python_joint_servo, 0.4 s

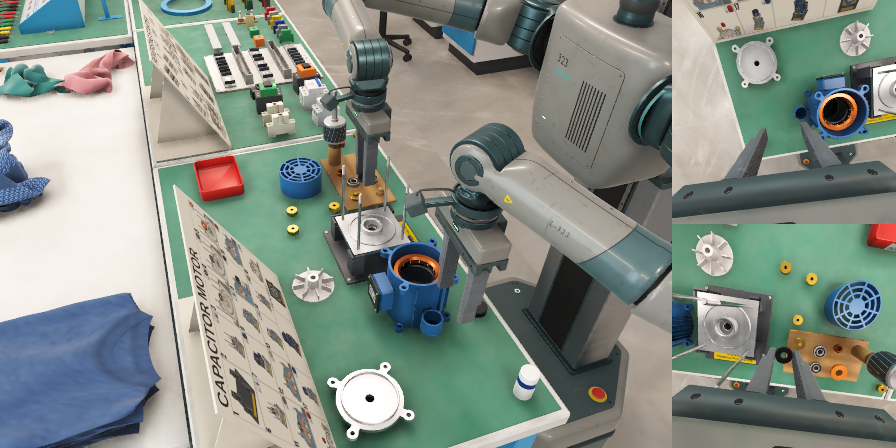R joints 102 33 -99 118 98 -84 83, 511 -120 924, -1 0 -100, 0 -100 0, 31. L joints 91 55 -77 118 97 -102 -119, 520 291 977, 0 0 -100, -5 -100 0, 62. Torso joints 634. Base. Camera 878 768 1621, -24 -71 -66, -95 32 0
right.servo_j([1.772, 0.583, -1.724, 2.060, 1.708, -1.459, 1.455])
right.gripper.move(0.031)
left.servo_j([1.596, 0.959, -1.344, 2.056, 1.700, -1.778, -2.074])
left.gripper.move(0.062)
torso.move(0.634)
base.move(0.000, 0.000, 0.000)

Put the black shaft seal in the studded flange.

right.servo_j([1.762, 0.323, -1.707, 1.843, 1.725, -1.451, 1.498])
right.gripper.move(0.028)
left.servo_j([1.595, 0.960, -1.344, 2.059, 1.700, -1.777, -2.073])
